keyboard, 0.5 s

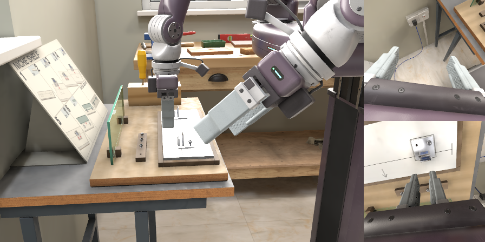R -39 305 844, 0 100 -1, 7 -1 -100, 22. L 54 174 456, -69 69 19, 47 24 85, 94. Base. Camera 1190, 0 34 94, 100 1 0

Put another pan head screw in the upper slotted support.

R> a58 f25 s2
